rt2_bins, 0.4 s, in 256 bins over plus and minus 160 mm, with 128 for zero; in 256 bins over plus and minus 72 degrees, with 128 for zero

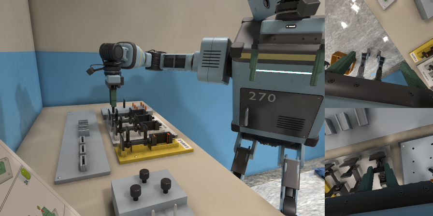R 339 -601 86, 0 -1 -100, -63 -77 1, 27. L 432 -4 250, 0 0 -100, 0 -100 0, 110. Base. Camera 969 -13 300, -84 -47 -27, -49 87 2

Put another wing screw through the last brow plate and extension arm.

0 128 128 124 128 128 128 255 128 128 128 128 128 128 0 128 128 128
